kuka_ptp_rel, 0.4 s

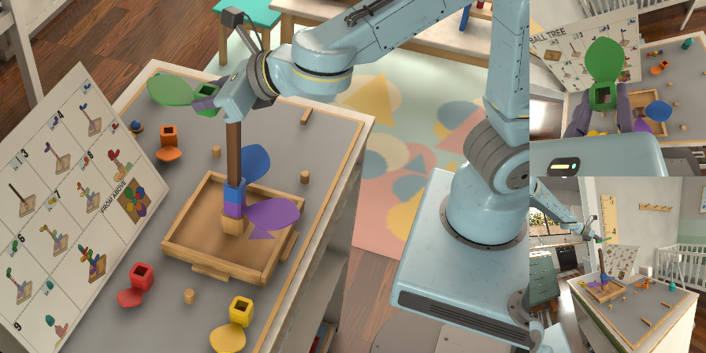R joints -41 5 4 109 -83 46 -100, 500 271 355, 86 1 -51, 1 -100 -1, 33. Torso joints 465. Base. Camera 116 1039 1036, 25 -66 -71, -93 -37 1

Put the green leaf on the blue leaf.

PTP_REL {A1 -0.69, A2 0.24, A3 0.54, A4 0.03, A5 -0.65, A6 1.18, A7 0.64}
GRIP(0.0)
